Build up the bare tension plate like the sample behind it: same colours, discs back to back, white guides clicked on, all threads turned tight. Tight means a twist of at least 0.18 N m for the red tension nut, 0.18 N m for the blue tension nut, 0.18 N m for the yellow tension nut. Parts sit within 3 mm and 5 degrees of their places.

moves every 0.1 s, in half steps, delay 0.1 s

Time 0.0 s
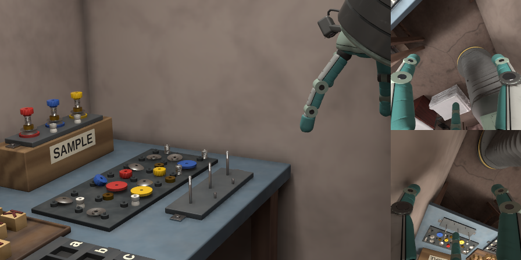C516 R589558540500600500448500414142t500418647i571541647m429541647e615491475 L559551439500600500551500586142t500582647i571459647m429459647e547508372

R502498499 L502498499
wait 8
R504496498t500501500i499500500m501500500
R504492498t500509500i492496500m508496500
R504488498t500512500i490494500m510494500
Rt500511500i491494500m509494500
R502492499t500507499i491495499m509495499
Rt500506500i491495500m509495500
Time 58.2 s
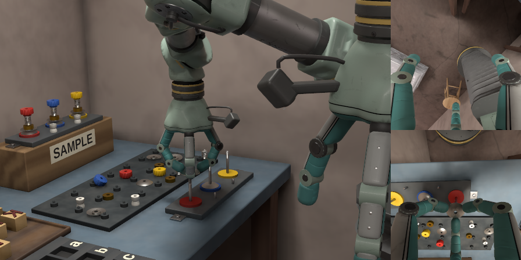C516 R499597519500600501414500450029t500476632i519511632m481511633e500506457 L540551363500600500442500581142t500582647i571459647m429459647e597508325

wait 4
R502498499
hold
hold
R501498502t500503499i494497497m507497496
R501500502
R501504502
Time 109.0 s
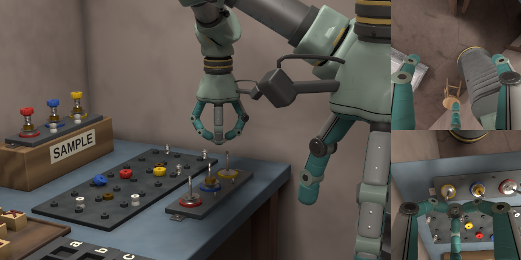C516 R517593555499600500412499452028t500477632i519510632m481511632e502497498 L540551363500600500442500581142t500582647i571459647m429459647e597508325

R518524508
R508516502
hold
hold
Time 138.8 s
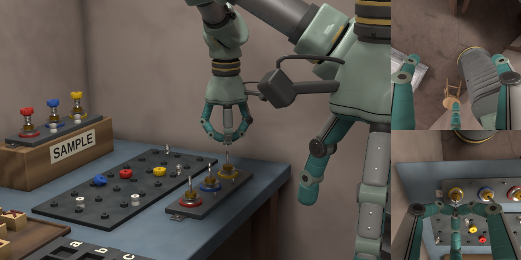C516 R518595557500600501414500450009t500487632i510506632m488506632e503496501 L540551363500600500442500581142t500582647i571459647m429459647e597508325

R504502498
hold
hold
hold
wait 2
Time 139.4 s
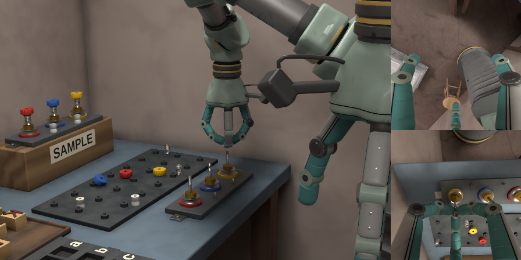C516 R518596556500600500413500450009t500487632i510506632m488506632e503497501 L540551363500600500442500581142t500582647i571459647m429459647e597508325

R504500498
R504504498
R504508498
R502512499
R502516499
R502528499
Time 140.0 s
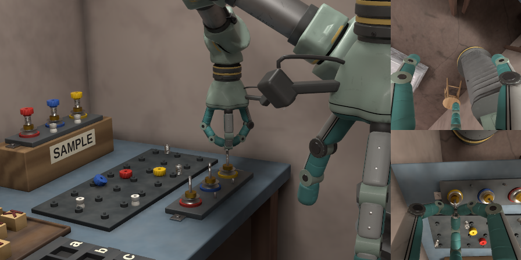C516 R518597556500600500413500450009t500487632i510506632m488506632e503497502 L540551363500600500442500581142t500582647i571459647m429459647e597508325

R504536500
R503538501
R503534501
R502522499
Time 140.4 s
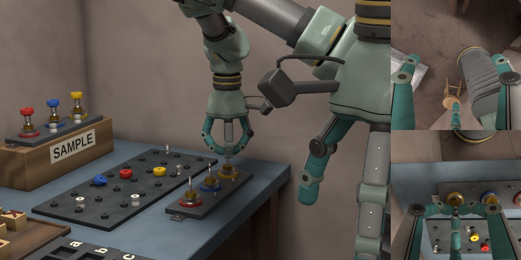C516 R519603556500600500413500450009t500487632i510506632m488506632e501501505 L540551363500600500442500581142t500582647i571459647m429459647e597508325

hold
hold
hold
hold
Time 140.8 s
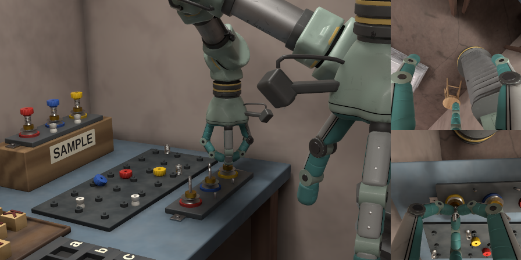C516 R518605556500600500413500450009t500487632i510506632m488506632e501502505 L540551363500600500442500581142t500582647i571459647m429459647e597508325

Rt500502499i497499498m503498498
Rt500500501i499500500m501500500
Rt500498500i501501500m499501500
Rt500497500i502501500m498501500
Rt500496499i503502499m497502499
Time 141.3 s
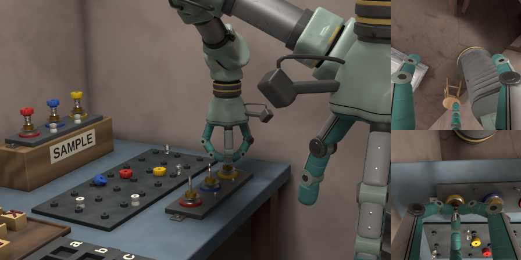C516 R518605556500600500413500450013t500485632i512506632m487507632e501502505 L540551363500600500442500581142t500582647i571459647m429459647e597508325

Ri503502500
Rt500498500i503502500m498501500
hold
R504488500
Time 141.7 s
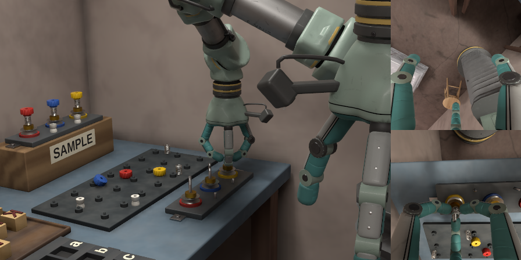C516 R518605556500600500413500450019t500482632i515509632m484509632e500502505 L540551363500600500442500581142t500582647i571459647m429459647e597508325

R504474500
R498450501
R488426502500498500500e513464461
R458424507500496500500e508472457
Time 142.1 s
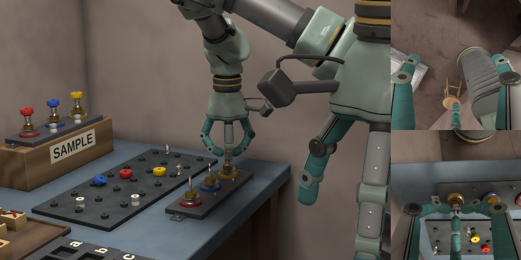C516 R518600556499600500413500450020t500482632i515509632m484509632e502499503 L540551363500600500442500581142t500582647i571459647m429459647e597508325

R421444513500496500500e495496462
R391474520500494500500e479524473
R375498522500494500500e470544487
R390518519500494500500e470550496
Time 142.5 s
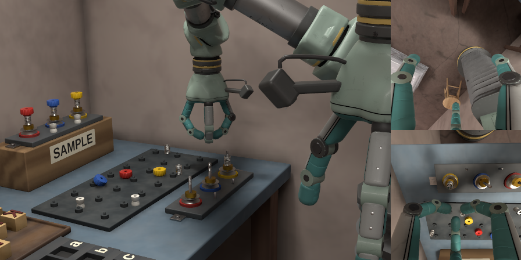C516 R506593558500600500415500448020t500482632i515509632m484509632e501499498 L540551363500600500442500581142t500582647i571459647m429459647e597508325

R421530513e475546504
R454532507
R480522504
R494512501
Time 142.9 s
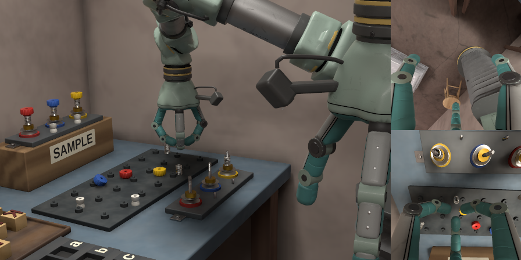C516 R493598561500600500416500446020t500482632i515509632m484509632e497506499 L540551363500600500442500581142t500582647i571459647m429459647e597508325

R500504500
hold
hold
hold
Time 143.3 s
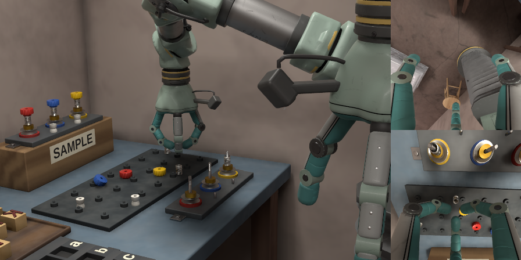C516 R492599561500600500416500446020t500482632i515509632m484509632e496507499 L540551363500600500442500581142t500582647i571459647m429459647e597508325

hold
R504508500t500499500i501501500m499501500
R504522500
R504542500
R503556501
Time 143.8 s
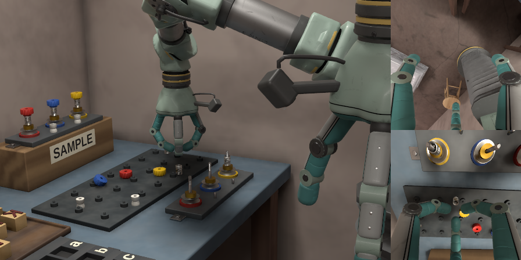C516 R492602561500600500416500446022t500481632i516510632m483509632e496509500 L540551363500600500442500581142t500582647i571459647m429459647e597508325

R503556501
R503544501
R504526498
hold
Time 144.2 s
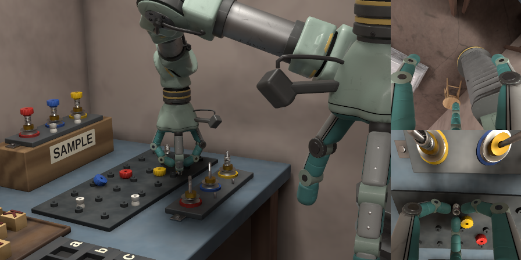C516 R492610561500600500416500446022t500481632i516510632m483509632e494513502 L540551363500600500442500581142t500582647i571459647m429459647e597508325

hold
hold
hold
Rt500505500i496498500m504498500
hold
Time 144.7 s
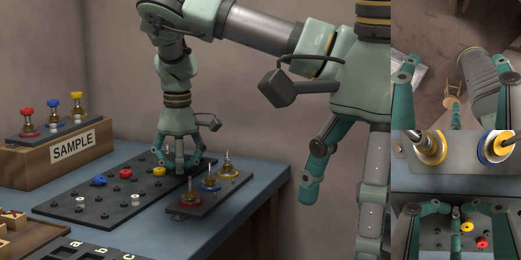C516 R492611561500600500416500446022t500481632i516510632m483509632e494514502 L540551363500600500442500581142t500582647i571459647m429459647e597508325

Ri496498500
Rt500504500i496497500m504498500
Ri496497500
Rt500499500i500499500m500500501
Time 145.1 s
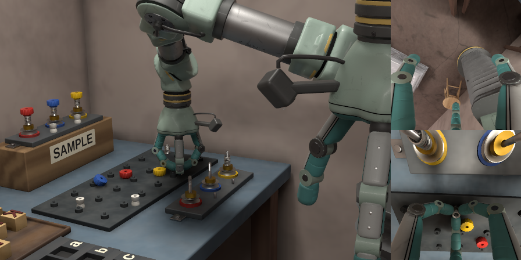C516 R492611561500600500416500446012t500487632i512507633m487507633e494514502 L540551363500600500442500581142t500582647i571459647m429459647e597508325

Rt500500499i498499498m502498498
R503498501t500503497i495497495m505497495
R503492501t500504497m506497495
R503480501t500504498i494498497m506497497
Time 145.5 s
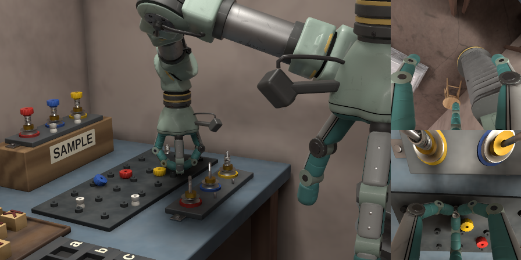C516 R492611561500600500416500446010t500487632i511506631m488507631e494514502 L540551363500600500442500581142t500582647i571459647m429459647e597508325

R504456498i495498498
R505430497
R514410483500502500500i495498497e520444466
R529400462500504500500m506497496
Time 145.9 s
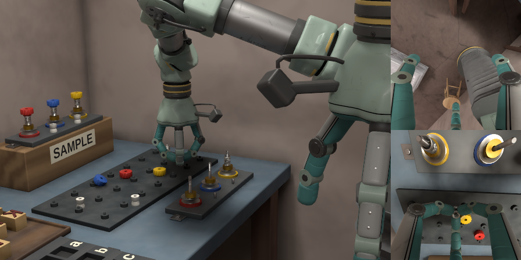C516 R492604561500600500416500446010t500488632i511506632m488507632e495511500 L540551363500600500442500581142t500582647i571459647m429459647e597508325

R549414435500506500500
R565442410500506500500
R574472401500506500500t500504498i494497496m506496496
R570492406
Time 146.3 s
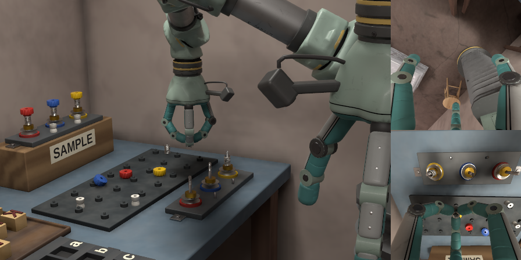C516 R501592548499600501414500449010t500488632i511506632m488507632e500499487 L540551363500600500442500581142t500582647i571459647m429459647e597508325

R557506424e511482444
R539514450499502498500
R523516472
R513514486
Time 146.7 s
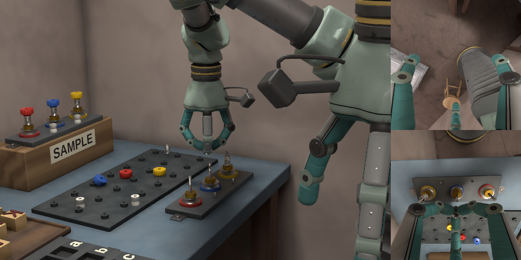C516 R508594538500600501413500450009t500488632i511506632m488506632e501497480 L540551363500600500442500581142t500582647i571459647m429459647e597508325

R506508494
hold
hold
hold
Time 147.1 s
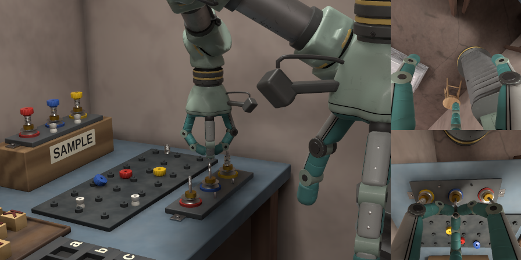C516 R509595538500600500413500450009t500488632i511506632m488506632e501497480 L540551363500600500442500581142t500582647i571459647m429459647e597508325

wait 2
R504498500
R504500500
R504504500
R504508500
R504512500
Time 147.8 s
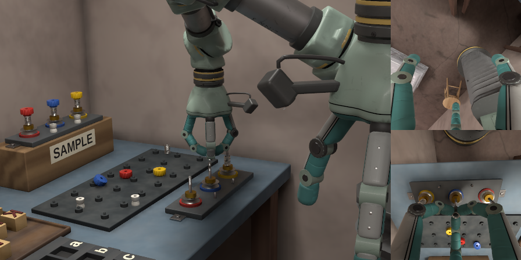C516 R509596538500600500413500450009t500488632i511506632m488506632e500498481 L540551363500600500442500581142t500582647i571459647m429459647e597508325

R502516499
R502528499
R502538499
R504540500
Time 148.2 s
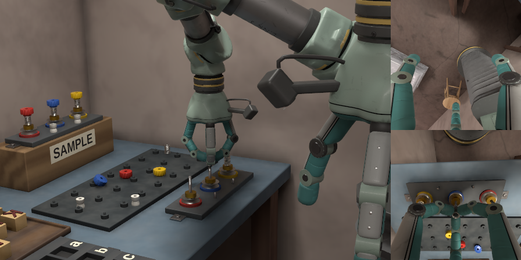C516 R509599538500600500413500450009t500488632i511506632m488506632e499499481 L540551363500600500442500581142t500582647i571459647m429459647e597508325

R504534500
R503522501
hold
hold
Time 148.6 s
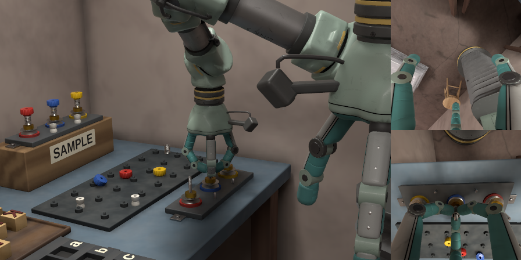C516 R509605538500600500413500450009t500488632i511506632m488506632e497504483 L540551363500600500442500581142t500582647i571459647m429459647e597508325

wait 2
Rt500502499i497499499m503498498
Rt500500501i499500500m501500500
Rt500498500i501501500m499501500
Rt500497500i502501500m498501500
Rt500496499i503502499m497502499
Rm497501500
